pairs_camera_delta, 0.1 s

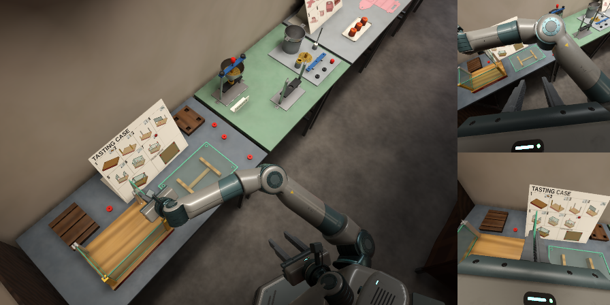R -330 159 1210, -62 -14 77, 65 -64 40, 4. L 160 273 985, -36 -22 91, 89 -37 27, 45. Base. Camera 1437, 6 -48 -87

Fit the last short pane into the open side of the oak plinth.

R: position x=+0 y=+3 z=+6 grip=-4 | L: position x=+0 y=+0 z=+0 rotation rx=-0.1 ry=+0.1 rz=+0.0 | base forward=+0 left=+0 turn_left=+0.0
